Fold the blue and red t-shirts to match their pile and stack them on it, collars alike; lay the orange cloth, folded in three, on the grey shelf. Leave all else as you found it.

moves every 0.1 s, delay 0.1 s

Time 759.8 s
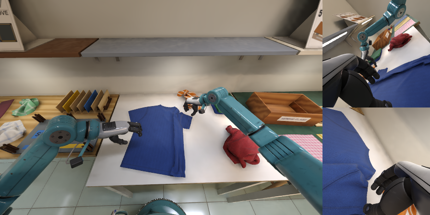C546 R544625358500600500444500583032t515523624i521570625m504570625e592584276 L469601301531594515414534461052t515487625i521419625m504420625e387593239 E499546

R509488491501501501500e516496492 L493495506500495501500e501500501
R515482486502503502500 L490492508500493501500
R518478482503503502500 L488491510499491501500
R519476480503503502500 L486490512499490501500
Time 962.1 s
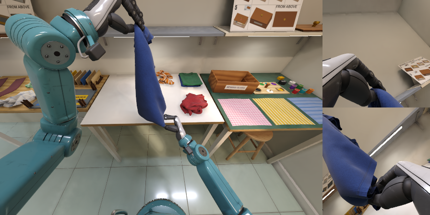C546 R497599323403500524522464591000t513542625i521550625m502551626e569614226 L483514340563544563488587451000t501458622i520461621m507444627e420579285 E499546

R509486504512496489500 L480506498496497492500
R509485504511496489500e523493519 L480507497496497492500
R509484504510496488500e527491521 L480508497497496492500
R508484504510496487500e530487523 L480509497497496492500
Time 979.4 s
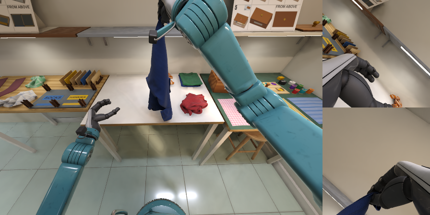C546 R501512362478553582486415551000t513542625i522550625m502551626e569555298 L442588335566501575575500434063t515492624i521415625m504415626e415611216 E499546

R502500503500490500500 L500495506499507503500
R503499504500488501500 L501493507498509504500
R504499504500487501500 L502492507498510505500
R503500503500487500500 L502492508498510505500
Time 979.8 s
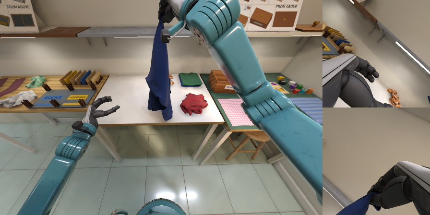C546 R501512363465553577478415549000t513542625i522550625m502551626e575556297 L443585338575506566566503425063t515492624i521415625m504415626e401605222 E499546

R503500503500487500500 L503492508498510505500
R503499504500487500500 L504492508498510505500
R503499504500487500500 L504492508498510505500e467470522
R503500504500487500500 L505491509498510505500e468466524
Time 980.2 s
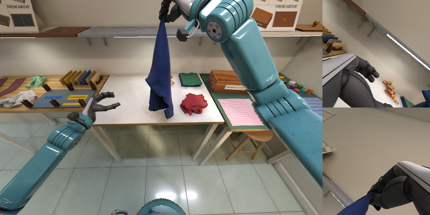C546 R502512365451553569469415543000t513542625i522549625m502551626e582554295 L445582341583514554554505416063t515492624i521415625m504415626e387594231 E499546

R503500504500487501500 L506491509498511505500e472464525
R503499504500487501500 L506490509498511505500
R502500504500486500500 L507491510498511505500
R502500504500486500500 L508491510498512505500
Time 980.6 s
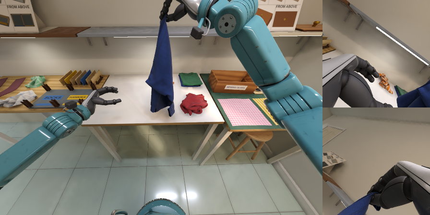C546 R502512366439553558461415536000t513542625i521549625m502551626e587550294 L448579344589521540539506408063t515492624i521415625m504415626e377579242 E499546

R503500504500487500500 L508490510498512506500
R502499504500488500500 L507490510498511506500
R501499503500489500500 L507492508498509505500
R500499502500491501500 L506494506498508504500e498467518
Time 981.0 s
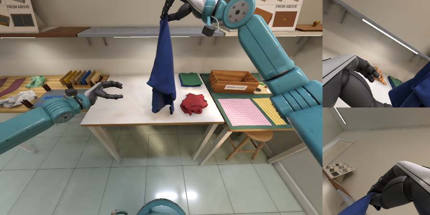C546 R503511367429553547455415529000t512542625i521549625m502551626e586548295 L451575348592529525524506403063t515492624i521415625m504415626e372560253 E499546

R500500501500492500500 L506494505498507504500e500469517
R500500501500492500500 L504494508498506504500e502477515
R501500502499491500500 L506493509498507505500e506494514
R500502503499491500500 L509492508498510505500e509507514
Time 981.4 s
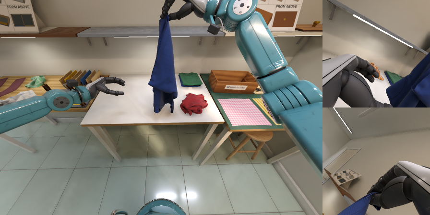C546 R503511368424553537452415524000t512542625i521549625m502551626e581548296 L454573351592535514514504401063t515492624i521415625m504415626e373552260 E499546

R500507503500490500500 L511491509498511505500e512508517
R500514503501490500500i497480490 L512490510498511505500e514505520
R500519502500490500500 L513491509498510504500e514501520
R500521502500492500500 L512493508498509504500
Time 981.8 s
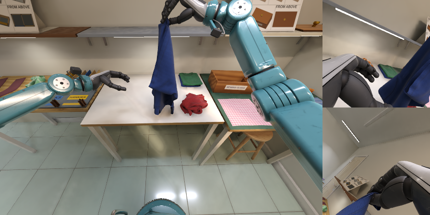C546 R503517368419553526450415516000t512542625i522549625m502551626e575549298 L458569354591542498497501400063t515492624i521415625m504415626e379554268 E499546

R500516502500494500500 L509494506499507503500
R500511501500496500500 L506496504500505502500
R500505500 L503498502
hold
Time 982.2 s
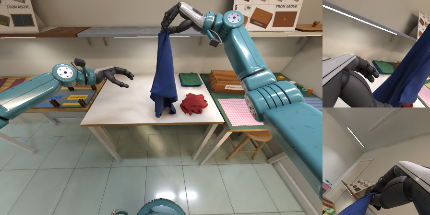C546 R503522369418553521449415513000t512542625i522549625m502551626e573550298 L461568356589545491490500401063t515492624i521415625m504415626e382554272 E499546

hold
hold
R500500500500499500500
hold
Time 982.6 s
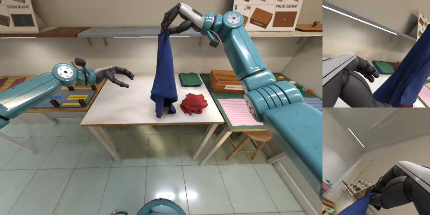C546 R503522369418553520449415513000t512542625i522549625m502551626e572550298 L461568356589545491490500401063t515492624i521415625m504415626e382554272 E499546

hold
hold
hold
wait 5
L505502502497502500500t500497500i500503500m500503500
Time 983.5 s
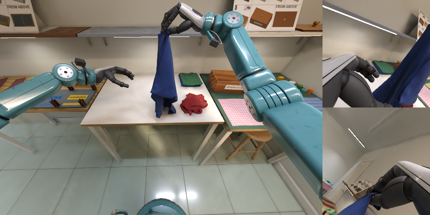C546 R503522369417553520449415512000t512542625i522549625m502551626e572550299 L461568356589545491490501401063t515492624i521415625m504415626e382554272 E499546

L511505504495504500500t500491500i500509500m500509500
L518507506494507499500t500488500i500512500m500512500
L522509506493508499500t500488500i500511500m500511500
L523510505493507499500t500494499i500504499m500502499
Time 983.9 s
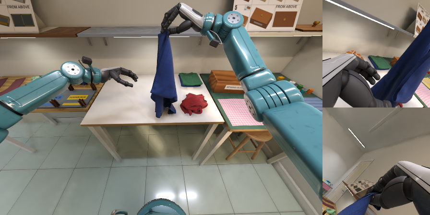C546 R503522369418553520449415512000t512542625i522549625m502551626e572550298 L468571357588543479481492402041t515482624i521426625m504426626e389556279 E499546

L523509504494506499500t500501500i500501500m500502500
L523510503496504500500t500499500i500501500m500501500
L523510502497502500500t501492499i500506499m500505499
L522510500t500499500i500501500m500502500
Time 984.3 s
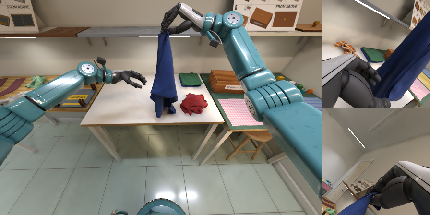C546 R503522369418553520449415512000t512542625i522549625m502551626e572550298 L478575358587540470474485405035t515479624i521429625m504428625e398558285 E499546

L522510497t500495500i500502500m500502500
L522510493t499502501i500498501m500499501e505502503
L521510491m500499500e503501502
L516507492
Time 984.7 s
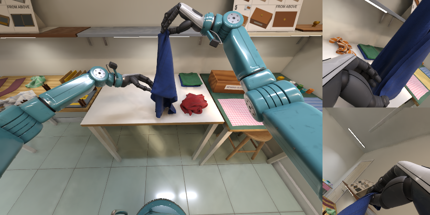C546 R503522369418553520449415512000t512542625i522549625m502551626e572550299 L487579356587540470474485405033t515477624i521429625m504429626e400559286 E499546

L510505494
L505503497
hold
hold
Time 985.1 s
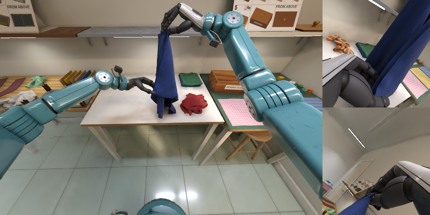C546 R503522369417553520449415512000t512542625i522549625m502551626e572550299 L490580354587540470474485405034t515477625i521429625m504428625e401560286 E499546

hold
L501499500t500494500i500505500m500505500
L502499499
Lt500494500i500505500m500505500
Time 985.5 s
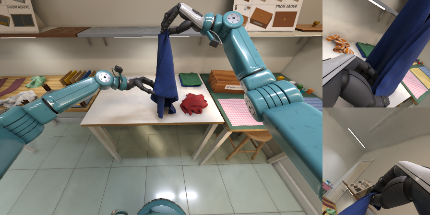C546 R503522369417553520449415512000t512542625i522549625m502551626e572550299 L491580354587540470474485405027t515474625i521432625m504432625e401560286 E499546

L501499499t500495500i500505500m500505500
L502499498t500495500i500505500m500505500
Lt500495500i500505500m500505500
L502500499t500495500i500505500m500505500
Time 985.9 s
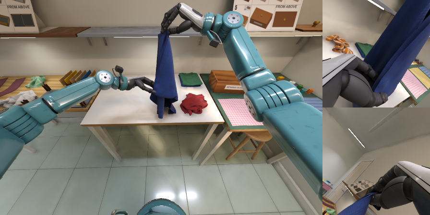C546 R503522369417553520449415512000t512542625i522549625m502551626e572550299 L491580354587540470474485405015t515468625i521438625m504437625e400560286 E499546

L502500499t500495500i500505500m500505500
Lt500495500i500505500m500505500
Lt500495500i500506500m500505500
Lt500495500i500506500m500505500
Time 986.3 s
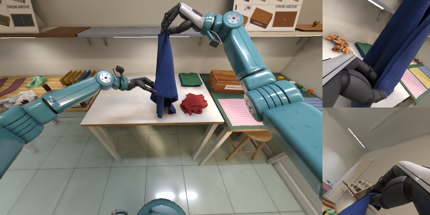C546 R503522369417553520449415512000t512542625i522549625m502551626e572550299 L492580353587540470474485405004t515462625i521444626m504443625e401560286 E499546

Lt500494500i500506500m500505500
Lt500493500i500506499m500506500
Li500508498m500506500
Lt500497499m500506500
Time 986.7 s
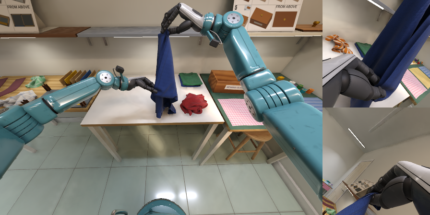C546 R503522369418553520449415512000t512542625i522549625m502551626e572550299 L492580353587540470474485405000t515461626i521447626m504448627e401560286 E499546

Lt501483494i499513495m501507497
Lt502470488i497520491m501510494
Lt504459482i496525487m501513492
Lm501512493
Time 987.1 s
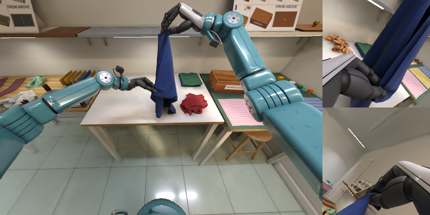C546 R503522369417553520449415512000t512542625i522549625m502551626e572550299 L492580353587540470474485405000t516460626i523449626m504451626e401560286 E499546

Li495524488
L500500500
hold
hold
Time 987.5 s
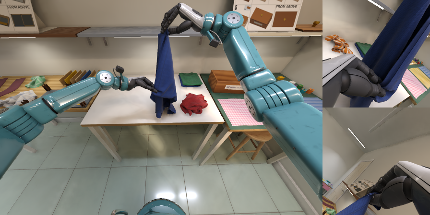C546 R503522369417553520449415512000t512542625i522549625m502551626e572550298 L492580353587540470474485405000t515459626i522448626m502452625e401559286 E499546

hold
hold
hold
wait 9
R502499500500503500500 L496497499503499502500
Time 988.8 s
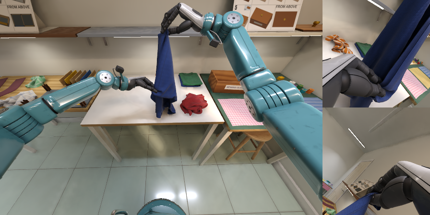C546 R503522369417553520449415512000t512542625i522549625m502551626e572550299 L492580353587540470474485405000t515459626i522448626m502452625e401559286 E499546

R504498499499506499500 L491493499505497505500
R505497497499509499500 L485488499508495507500
R507496497500512500500e525508492 L482485498510494509500
R508495497500513500500 L482484498510494510500
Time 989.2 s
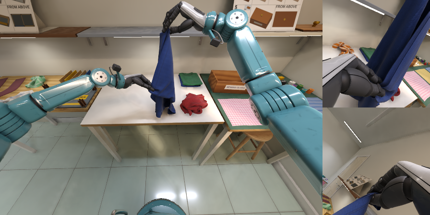C546 R505521369421554531450416520000t512542625i522549625m502551626e580553296 L486576353584551481482494402000t514458626i522449626m502452625e394552283 E499546

R508496496499512500500 L483482498510494510500
R508497496499512500500 L483482498511493509500e484473490
R508496497500512500500 L483481499511493509500
R509495496500512500500 L484480499510494510500
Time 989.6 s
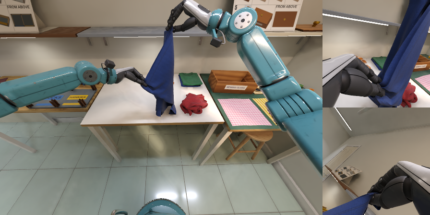C546 R509519368428554544454416529000t513542625i522549625m502551626e590552292 L478568353577564499492508401000t514458626i522449626m502452625e387541279 E499546

R510496496500513500500 L484478499510494510500
R511496496500513500500 L484477500511493509500
R511496496499512499500 L485476501511493509500
R511497496499512499500 L486475502510493510500
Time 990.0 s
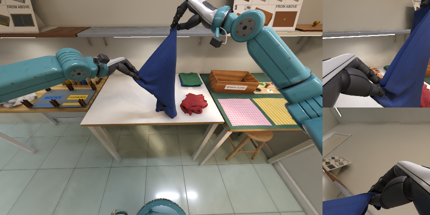C546 R514518366438555557460416537000t513542625i522549625m502551626e598549289 L471559354567573517499523403000t514457626i522449626m502452625e383537275 E499546

R511497497499512500500 L487475502510493510500
R511497497499513500500 L490475501511494510500
R511498497499513500500 L492476501511494510500e501487499
R510498497500513500500 L493475502511494510500
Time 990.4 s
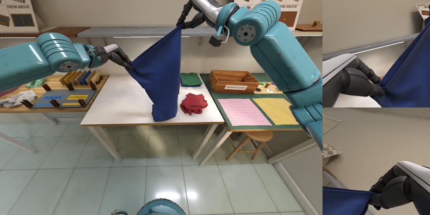C546 R519516365450556566468417545000t513542625i522550625m502551626e599551288 L466548355553577535504539408000t514457625i523449626m502452625e382532274 E499546

R510498497500513499500 L494475502511494510500
R510499497500513499500 L495476502510493509500
R510499497500513500500 L495475502511493509500
R509499497499512500500 L497475502511493509500
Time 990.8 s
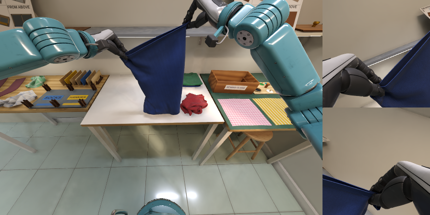C546 R524516364464556575476417551000t513542625i522550625m502551626e598554288 L463538357538577552507554416000t514457625i523449626m502452625e384528275 E499546

R507499497499512499500e497497503 L498476502511493510500
R507499497500513499500 L500478502510493510500e509487506
R506500497500513499500 L500478503510493510500e509487506
R505500497499513500500 L501478502511493510500e510488506
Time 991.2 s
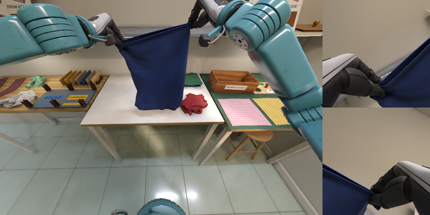C546 R527516363478556580486417554000t513542625i522550626m502551626e596553289 L462527359521572567506567426000t514457625i523449626m502452625e387523277 E499546

R505500497499513500500 L500480502511493510500
R505499497500513499500 L501480502511493509500
R504499497500512499500 L501481502510494509500
R503500498499510499500 L501485502508495507500
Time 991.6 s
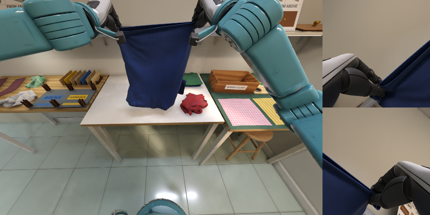C546 R530515362494557582496418557000t513542625i522550626m502551626e591552292 L462518360505562579503579438000t514457625i523449626m502452625e392519280 E499546

R501500499499507500500 L500490501506496505500
R500500500500504500500 L500495500503498503500
hold
R501500500
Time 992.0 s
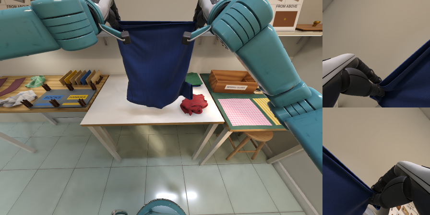C546 R530515361499557582500418557000t513542625i522550626m502551626e588551293 L462515360499558582501582442000t514457625i523449626m502452625e394518281 E499546

hold
hold
hold
hold
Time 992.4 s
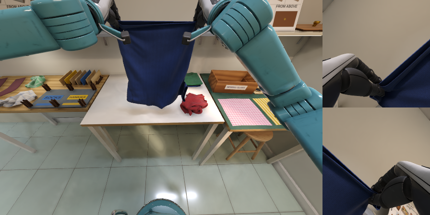C546 R530515361499557582499418557000t513542625i522550626m502551626e589551293 L462515360499558582501582442000t514457625i523449626m502452625e394518281 E499546

hold
hold
hold
hold
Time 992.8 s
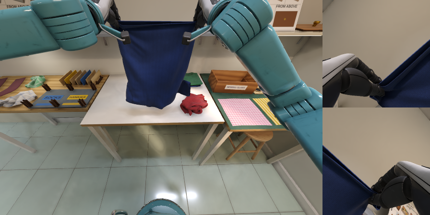C546 R530515361499557582499418557000t513542625i522550626m502551626e589551293 L462515360499558582501582442000t514457625i523449626m502452625e394518281 E499546

hold
hold
hold
hold
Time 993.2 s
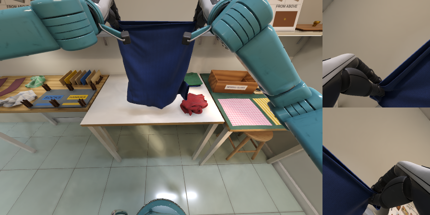C546 R530515361499557582499418557000t513542625i522550626m502551626e589551293 L462515360499558582501582442000t514457625i523449626m502452625e394518281 E499546

hold
hold
hold
hold
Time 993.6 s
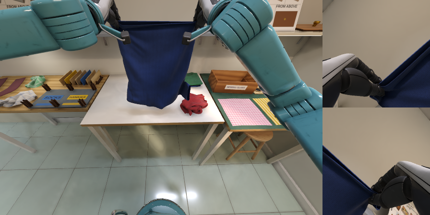C546 R530515361499557582499418557000t513542625i522550626m502551626e589551293 L462515360499558582501582442000t514457625i523449626m502452625e394518281 E499546

hold
hold
hold
hold
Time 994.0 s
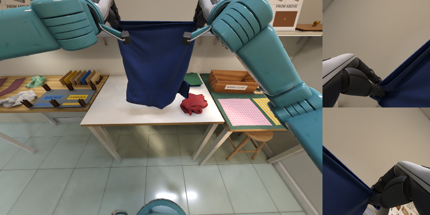C546 R530515361499557582499418557000t513542625i522550626m502551626e589551293 L462515360499558582501582442000t514457625i523449626m502452625e394518281 E499546

hold
hold
hold
hold
hold
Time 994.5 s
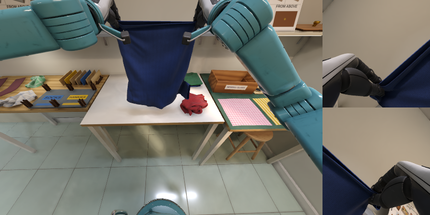C546 R530515361499557582499418557000t513542625i522550626m502551626e589551293 L462515360499558582501582442000t514457625i523449626m502452625e394518281 E499546

hold
hold
hold
hold
hold
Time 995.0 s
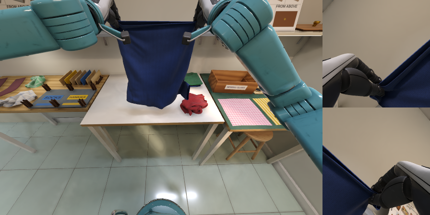C546 R530515361499557582499418557000t513542625i522550626m502551626e589551293 L462515360499558582501582442000t514457625i523449626m502452625e394518281 E499546

hold
hold
hold
hold
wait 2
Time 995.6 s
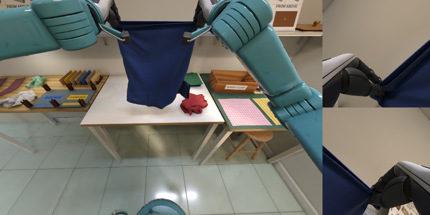C546 R530515361499557582499418557000t513542625i522550626m502551626e589551293 L462515360499558582501582442000t514457625i523449626m502452625e394518281 E499546

hold
hold
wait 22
R505499506500497500500 L504499495501500500500
R510499514500493500500 L510499490
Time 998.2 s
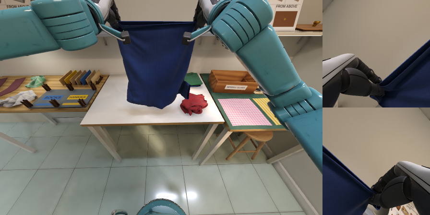C546 R531515362498557582498418557000t513542625i522550626m502551626e590552293 L462515359499557582501582443000t514456625i523449626m502451626e394518281 E499546

R515498522501489500500 L517498485
R518498527501486500500 L522497481501499500500e514491507
R517498528501485500500 L525497480e518488508
R515497527501485501500 L527498480501499501500e521488509
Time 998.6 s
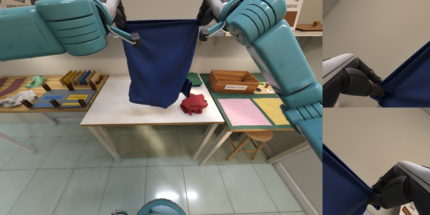C546 R537515373483557581487418555000t513542625i522550625m502551626e597552289 L471514352499556583501583444000t514456625i523448626m502451626e400515284 E499546

R512497527501484501500 L528498481501500501500e523491510
R510498526502485501500 L529498483501500500500e526491510
R508497520502488501500 L524498487
R506497513501492501500 L517498490501500500500
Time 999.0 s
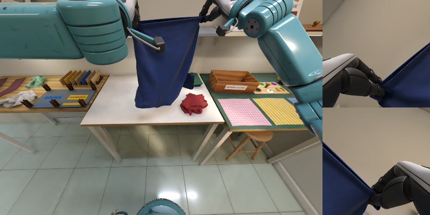C546 R540514383467555576477417550000t513542625i522549625m502551626e600547287 L482513345498555584501584445000t514456625i523448626m502451626e410511288 E499546

R503498507501496501500 L508498495
hold
R500500501
hold
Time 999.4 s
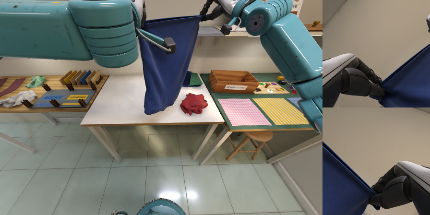C546 R541513385464555575476416549000t513542625i522549625m502551626e601546287 L485513344498554584501584446000t514456625i523448626m502451626e412510288 E499546

hold
hold
hold
L500500499
